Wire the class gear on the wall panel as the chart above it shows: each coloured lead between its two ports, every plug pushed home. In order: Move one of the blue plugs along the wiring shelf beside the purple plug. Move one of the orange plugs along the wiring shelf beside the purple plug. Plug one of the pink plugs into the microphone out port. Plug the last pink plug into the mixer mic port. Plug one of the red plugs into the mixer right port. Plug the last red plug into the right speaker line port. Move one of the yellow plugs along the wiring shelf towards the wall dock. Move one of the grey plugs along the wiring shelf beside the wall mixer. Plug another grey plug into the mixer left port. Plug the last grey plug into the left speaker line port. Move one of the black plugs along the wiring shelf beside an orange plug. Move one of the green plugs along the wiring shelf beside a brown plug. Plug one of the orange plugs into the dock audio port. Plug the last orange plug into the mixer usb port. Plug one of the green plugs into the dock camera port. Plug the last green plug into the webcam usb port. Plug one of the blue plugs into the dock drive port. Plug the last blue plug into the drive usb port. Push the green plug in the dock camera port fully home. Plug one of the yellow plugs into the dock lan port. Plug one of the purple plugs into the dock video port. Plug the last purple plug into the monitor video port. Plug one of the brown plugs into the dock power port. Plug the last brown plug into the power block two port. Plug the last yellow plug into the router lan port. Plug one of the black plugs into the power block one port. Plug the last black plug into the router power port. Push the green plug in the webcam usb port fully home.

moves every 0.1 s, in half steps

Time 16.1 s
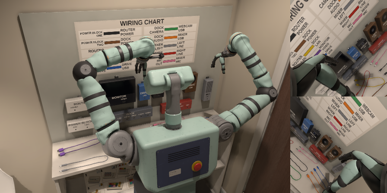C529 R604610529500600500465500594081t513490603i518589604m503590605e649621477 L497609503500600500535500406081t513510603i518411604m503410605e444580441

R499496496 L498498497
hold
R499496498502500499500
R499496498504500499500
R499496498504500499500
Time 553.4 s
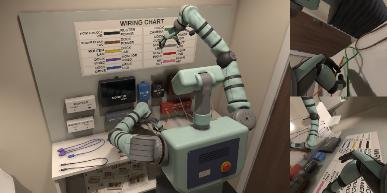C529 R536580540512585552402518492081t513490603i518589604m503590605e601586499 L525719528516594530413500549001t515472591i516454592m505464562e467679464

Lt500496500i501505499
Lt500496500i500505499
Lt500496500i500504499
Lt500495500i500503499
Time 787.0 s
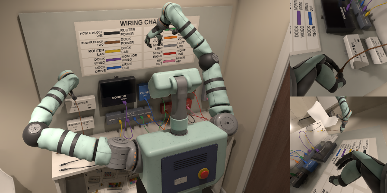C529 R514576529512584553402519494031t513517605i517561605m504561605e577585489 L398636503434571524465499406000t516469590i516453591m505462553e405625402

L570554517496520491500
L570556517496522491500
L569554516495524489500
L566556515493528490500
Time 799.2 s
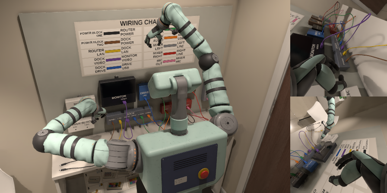C529 R514576529512584553402519494031t513517605i517561605m504561605e577585489 L433682509467589532430500429007t515474590i515446592m505463562e404642414

L440478459503466505500
L441478460502466503500
L443480464502470503500
L450484466503472505500
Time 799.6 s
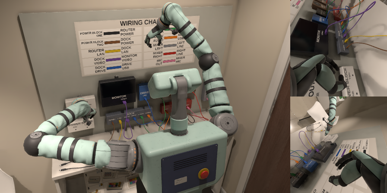C529 R514576529512584553402519494031t513517605i517561605m504561605e577585489 L420678501458587525449500414007t515474590i515446592m505463562e403636402

L472488480502482503500
hold
L502496499
hold
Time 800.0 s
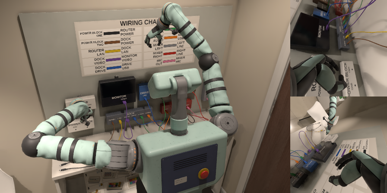C529 R514576529512584553402519494031t513517605i517561605m504561605e577585489 L417677499456587523454500411007t515474590i515446592m505463562e403634399

L499500498500498500500t500501500i500499500
L477514491499488498500
L455530485498478494500
L441540482498470494500
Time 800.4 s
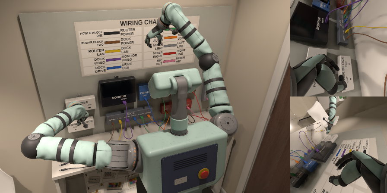C529 R514576529512584553402518494031t513517605i517561605m504561605e577585489 L410682497456588517465501406008t515475590i515445592m505463562e403635398

L435546479498466494500
L433546480497466492500
L433546480497466492500
L433552480498466494500
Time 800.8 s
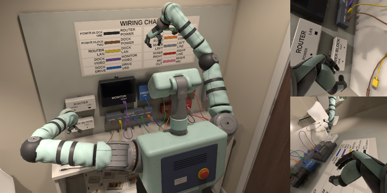C529 R514576529512584553402519494031t513517605i517561605m504561605e577585489 L396692493459591506487500401009t515475590i515445592m505463562e402637396

L434560482498468494500
L441568485501470494500
L449574489502472496500
L457572493501476497500
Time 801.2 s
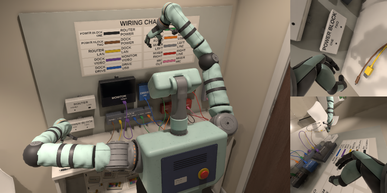C529 R514576529512584553402519494031t513517605i517561605m504561605e578585489 L383708490464593496510500401009t515475590i515445592m505463562e402645398

L464562493499480498500
L472548495502486499500
L482534498502490499500
L492516496500494500500
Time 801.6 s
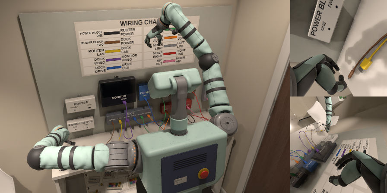C529 R514576529512584553402519494031t513517605i517561605m504561605e578585489 L375721489466594492523499403009t515475590i515445592m505463562e402652401

L501502497
hold
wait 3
L503494501
hold
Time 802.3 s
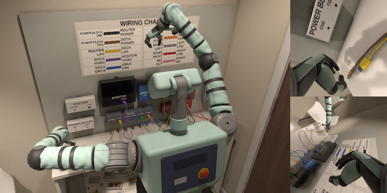C529 R514576529512584553402519494031t513517605i517561605m504561605e578585489 L375721489466594492523500403009t515475590i515445592m505463562e402652401

hold
hold
L504514499e501508512
L506532501501498502500
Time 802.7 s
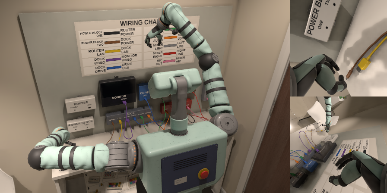C529 R514576529512584553402518494031t513517605i517561605m504561605e577585489 L375722489466594492523500403009t515475590i515445592m505463562e402653402

L506534501
L504528499
L503520498
L503514498
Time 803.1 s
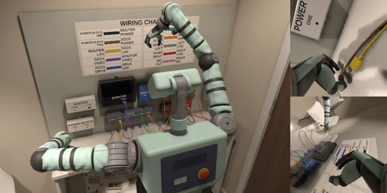C529 R514576529512584553402519494031t513517605i517561605m504561605e577585489 L376730489466594492524500403009t515475590i515445592m505463562e403657403

L503510498
L502506499
L502502499
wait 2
Lt500495500i501505500
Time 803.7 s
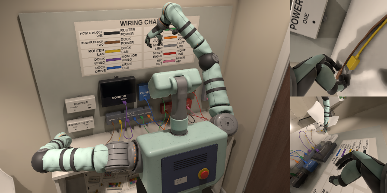C529 R514576529512584553402519494031t513517605i517561605m504561605e577585489 L376732489466594492524500403008t515475590i515446591m505463562e403659403

hold
hold
Li500504500
Li500504501
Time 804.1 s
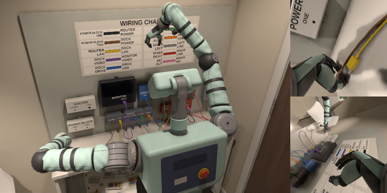C529 R514576529512584553402519494031t513517605i517561605m504561605e577585489 L376732489466594492524500403002t515471590i516450591m505463562e403659403

Lt500503500i499500500
L502498499t500501499i500501499m500500499
Lt500499498i500502498m500500497
Lt501497499i501504499
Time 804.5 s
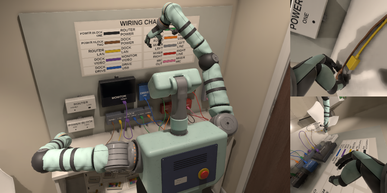C529 R514576529512584553402519494031t513517605i517561605m504561605e577585489 L376732489466594492524500403003t515472590i515451591m505463562e403659403

Lm500500497
Lm500500497
Lt500497499
Li500503499m500500497
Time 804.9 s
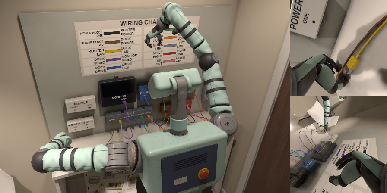C529 R514576529512584553402519494031t513517605i517561605m504561605e577585489 L376732489466594492524500403001t515472590i516453591m505463558e403659403

Li500502500
hold
L502494499t500495498i500504498
L502488499t501491496i501508496
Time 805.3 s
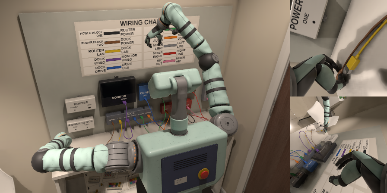C529 R514576529512584553402519494031t513517605i517561605m504561605e577585489 L376732489466594492524500403001t515471590i516453591m505463555e403658403

L502478499t501490495i502509494m500500499
L503470498499500503500t501492497i502508496
L506460498499504503500m500499498
L510448500501510504500
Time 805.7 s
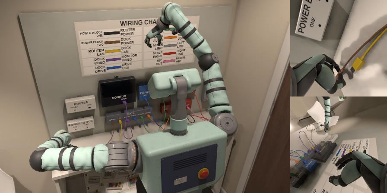C529 R514576529512584553402519494031t513517605i517561605m504561605e577585489 L376727489465593492523500403000t515471590i516453591m505463555e403655402

L512436499498516508500i500508495
L514424500497522509500
L518416502498526508500t502490495i501510493
L519414504500528510500t502488494i503512493
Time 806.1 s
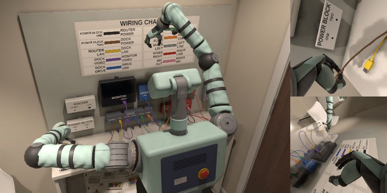C529 R514576529512584553402519494031t513517605i517561605m504561605e577585489 L379710490457590498507501400000t515471590i515453591m505462553e402646398

L522420504500530510500t502486492i503513491
L526428506500534507500t502485491i503515490
L530438508499536506500t502483490i504516488
L534446511501534504500t502483490
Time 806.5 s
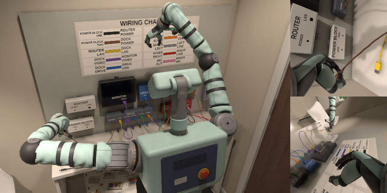C529 R514576529512584553402519494031t513517605i517561605m504561605e577585489 L384695492452587509482500402000t515470590i516454591m505462553e402637394

L535452512502534503500
L532456512502536503500
L535458512502536503500
L535458512499536503500
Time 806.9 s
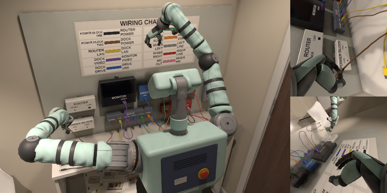C529 R514576529512584553402519494031t513517605i517561605m504561605e577585489 L391686495454586523456500410000t515470590i516454591m505462553e403634393

L535462512499536503500
L535468512500536500500
L537476516499536498500
L541488518496534498500t502485491i503515489m500500499e496514529
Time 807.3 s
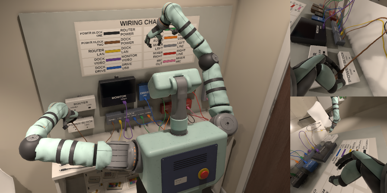C529 R514576529512584553402519494031t513517605i517561605m504561605e577585489 L399679499461586534433499426000t515470590i516454591m505462553e403635395

L544500518496534498500t502489494i503512492e497516534
L547508519495536496500t501493497i502508495
L546516522492534496500
L545520523491534494500
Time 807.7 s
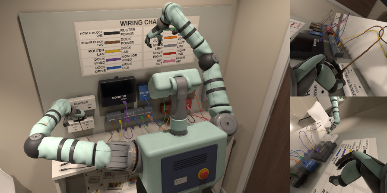C529 R514576529512584553402519494031t513517605i517561605m504561605e577585489 L407681503472588539418499443000t515470590i517454592m505462552e402639403

L541534520490530492500
L530552518488522494500t502491496i499510493
L519558514489514495500t502492496i499509493
L511548509492508496500t502491496i499510493
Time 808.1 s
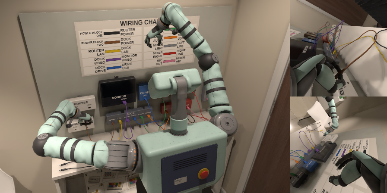C529 R514576529512584553402519494031t513517605i517561605m504561605e577585489 L415691507484592536408499461000t514470590i517454592m505462552e404648413

L506538505493506497500t502493497i502508495
L507528503494504499500
L507516503
L504504499498500501500i499508494
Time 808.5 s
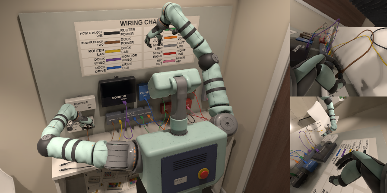C529 R514576529512584553402519494031t513517605i517561605m504561605e577585489 L416700509487594532406499465000t515470590i519454592m505462552e405652417

L503498498
hold
hold
hold
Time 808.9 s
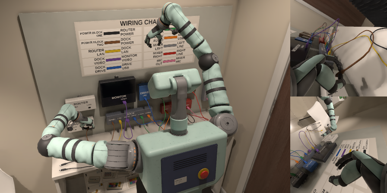C529 R514576529512584553402519494031t513517605i517561605m504561605e577585489 L416700509487594532406499465000t515470590i522455591m505462552e405652417

hold
L495512506499490498500
L486528515498480497500t503492496i496508494
L486528515498480497500t503491496i496509494
